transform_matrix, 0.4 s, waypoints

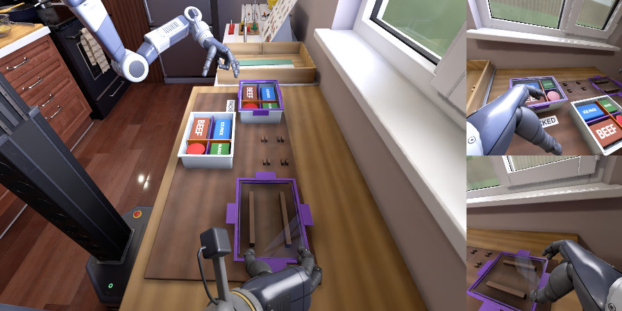R 588 -296 111, 2 70 -71, 100 -3 0, 75, tips 15 1 125, 24 91 125, 6 92 125, -10 40 66, -22 39 60. L 444 348 145, -2 -71 -71, -100 1 1, 96, tips 15 12 123, 23 -105 124, 6 -106 126, -10 -40 66, -21 -39 59. Base. Camera 528 -445 513, -4 70 -71, 100 3 -3
right matrix: 0.017 1.000 0.021 0.588 0.715 -0.027 0.699 -0.296 0.699 0.003 -0.715 0.111; gripper: 0.075; thumb: 0.015 0.001 0.125; index: 0.024 0.091 0.125; middle: 0.006 0.092 0.125; ring: -0.010 0.040 0.066; little: -0.022 0.039 0.060
left matrix: 0.000 -1.000 -0.018 0.444 -0.706 0.013 -0.709 0.348 0.709 0.013 -0.705 0.145; gripper: 0.096; thumb: 0.015 0.012 0.123; index: 0.023 -0.105 0.124; middle: 0.006 -0.106 0.126; ring: -0.010 -0.040 0.066; little: -0.021 -0.039 0.059
base: 0.000 0.000 0.000

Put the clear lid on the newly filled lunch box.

right matrix: 0.002 1.000 0.007 0.590 0.706 -0.006 0.708 -0.301 0.708 0.004 -0.706 0.097; thumb: 0.015 0.002 0.125; index: 0.023 0.092 0.126
left matrix: -0.001 -1.000 -0.018 0.443 -0.704 0.013 -0.710 0.348 0.710 0.012 -0.704 0.146; index: 0.024 -0.106 0.125
